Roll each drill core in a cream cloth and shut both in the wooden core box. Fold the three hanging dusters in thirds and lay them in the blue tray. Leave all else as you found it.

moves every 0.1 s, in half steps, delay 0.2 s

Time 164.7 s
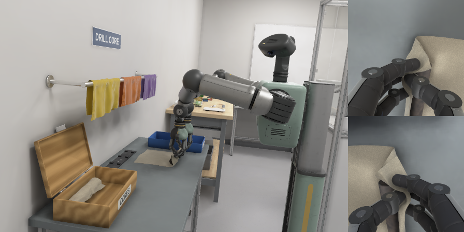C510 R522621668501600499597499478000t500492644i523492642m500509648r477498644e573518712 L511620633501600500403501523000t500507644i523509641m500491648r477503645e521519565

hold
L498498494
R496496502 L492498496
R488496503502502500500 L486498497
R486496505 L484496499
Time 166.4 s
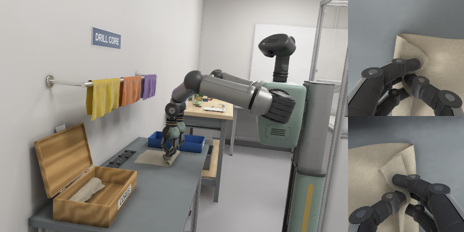C510 R510620671500600500597500477000t500492644i523492642m500509648r477497644e568519707 L500619636500600500403500523000t500506644i523509641m500491648r477504644e523520570

R488498503e491494487 L486500499
R494496502e494500494
R500498500e496504498
hold
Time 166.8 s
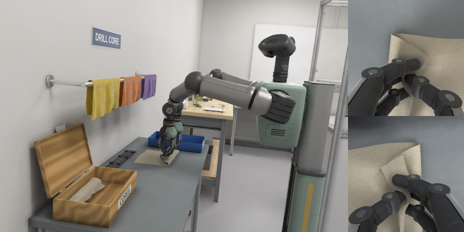C510 R507621672500600500597500477000t500492644i523492642m500509648r477497644e566518705 L496619636500600500403500523000t500506644i523509641m500491648r477504644e523521572

hold
hold
hold
R500498500500500500500 L496500496
R496500502t500514492i500504501m500487495r500500499 L494502498t500486492i500495502m500513494r500501498
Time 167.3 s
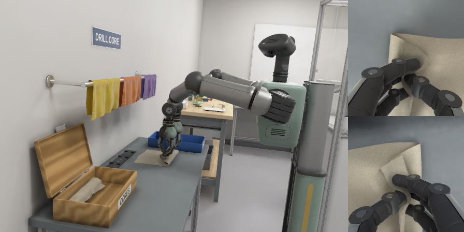C510 R506621672500600500597500477000t500492644i523492642m500509648r477497644e566518705 L496619636500600500403500523000t500506644i523509641m500491648r477504644e523521572

R494500502t500500497i500517504m500500497r500512501 L494502498500500502500t500501497i500483504m500500497r500488501
R494500502t500487500i500528505m500511499r500519502 L492502498t500515500i500474505m500489498r500483501
R494500502t500482501i500522503m500513499r500520502 L492500498t500519501m500487499r500477502
R494500500t500482502i500518502m500513500r500517502 L494500500t500518502i500482502m500487500r500481502
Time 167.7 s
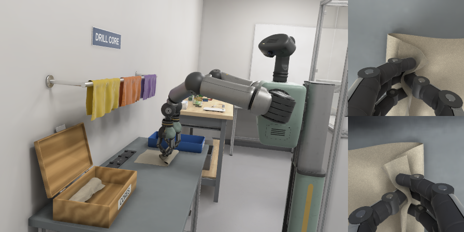C510 R505621672500600500597500477000t500492643i523500644m500510647r477503644e565518704 L494620637499600500403500523000t500507643i523500644m500490647r477498644e524521572

R494500498t500490501m500507500r500510501 L494498500t500510501r500488501
R492498500 L494498500m500497500
R492496500t500499500 L494498500t500501500
R492494500 L494496500
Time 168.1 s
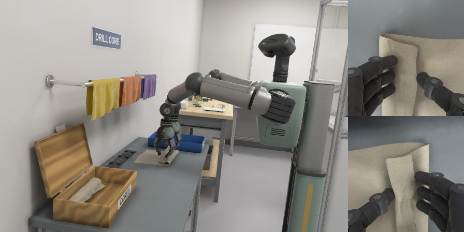C510 R503621673500600500597500477030t500475645i523521647m500523646r477522647e564519704 L492620637499600500403499523030t500525645i523479647m500477646r477478646e524522573

R494492500 L494492500
R496490500 L494490500
R496484500 L496486500
R498480498 L498480498
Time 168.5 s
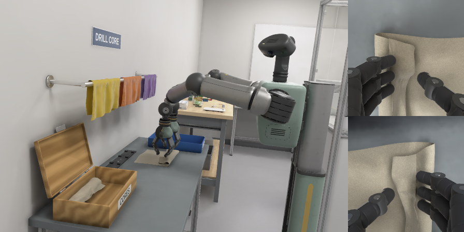C510 R501621673500600500597500477030t500475645i523523647m500523646r477523647e563519702 L491619638499600500403500523030t500525645i523477647m500477646r477477646e525522575

R498476498 L498476498
R500474498 L500474496
R500472498 L502472496
R502476498 L502476496
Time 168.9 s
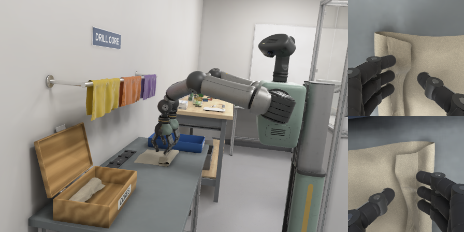C510 R500616673500600500597500477030t500475645i523523647m500523646r477523647e564517702 L490615638499600500403499523030t500525645i523477647m500477646r477477646e525520575

R502484498 L502486498
hold
R502498498
hold
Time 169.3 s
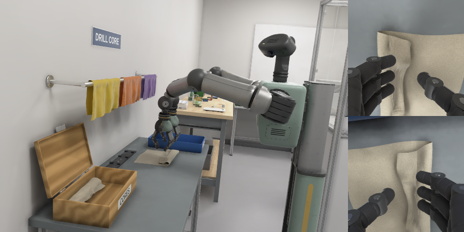C510 R500612673500600500597500477030t500475645i523523647m500523646r477523647e564515702 L490611638499600500403499523030t500525645i523477647m500477646r477477646e526518575

hold
hold
L504498496
L504498494
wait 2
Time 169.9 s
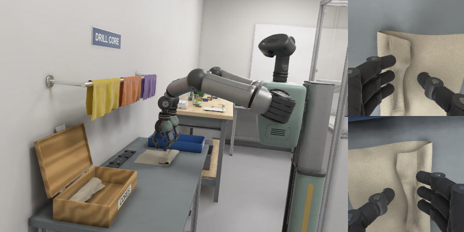C510 R500613673500600500597500477030t500475645i523523647m500523646r477523647e564515702 L490612638499600500403499523030t500525645i523477647m500477646r477477646e526518575

hold
R503492490503498510500 L499492484
R503484482505498522500 L494486468500500502500
R503480478506500528500 L492482459502498504500
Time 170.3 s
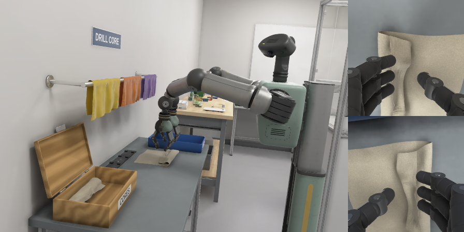C510 R500613673500600500597500477030t500475645i523523647m500523646r477523647e564515702 L490611637499600500403499523030t500525645i523477647m500477646r477477646e526518574

R503480476506500528500 L494484460502498504500
R501482476506500528500 L493486457502500504500
R501482476506500530500 L491488457500500504500e492482463
R501484476508500531500 L489488455500500504500
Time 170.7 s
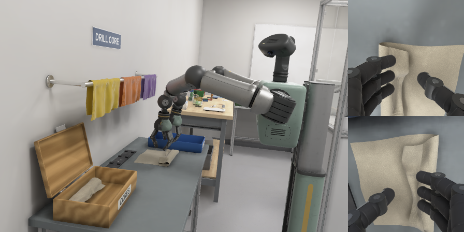C510 R500609670481598505596519478030t500475645i523523647m500523646r477523647e570513707 L488609630497600501403497522030t500525645i523477647m500477646r477477646e522514566

R505486476508498531500e508494504 L491490455502500504500
R506492474508498533500 L487492453502500504500
R508500474508500535500 L487494453500500504500
R509506477508500535500 L487496453500500504500
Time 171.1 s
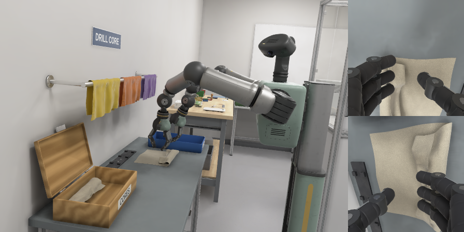C510 R500606665460591510589542480030t500475645i523523647m500523646r477523647e573512710 L486606621494600501403494522030t500525645i523477647m500477646r477477646e520510556

R507506478506500532500 L487496455502500504500
R507506478506500532500 L487496455502500504500
R507506478508500531500 L489496457
R509506477508500531500 L489496457500500504500
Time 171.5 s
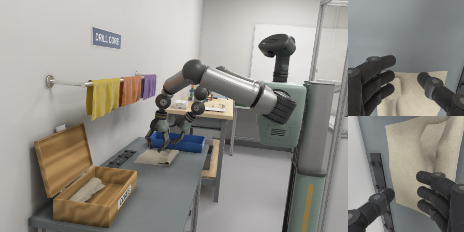C510 R501607660438577514575563483030t500475645i523523647m500523646r477523647e572514710 L482606612491600502403491522030t500525645i523477647m500477646r477477646e519509547

R507506478506500528500e464520468 L488498459
R507506482506500528500e460526463 L488498461502500504500
R507504482506500526500 L490496465
R505500486503500516500 L495496478
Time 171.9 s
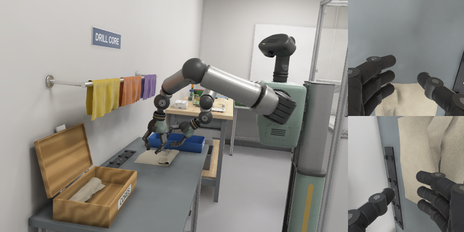C510 R502608656423561518559579486030t500475645i523523647m500523646r477523647e565519705 L479605603488599502403488522030t500525645i523477647m500477646r477477646e518508538

hold
hold
R504498498
hold
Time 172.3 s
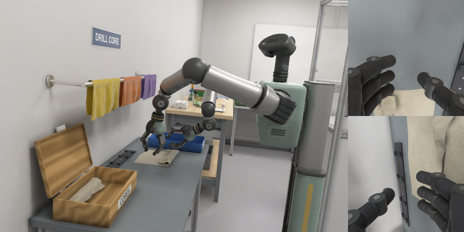C510 R502608654416551519549586488030t500475645i523523647m500523646r477523647e560524700 L477605598487599503403487522030t500525645i523477647m500477646r477477646e518507534

hold
hold
hold
L502498500
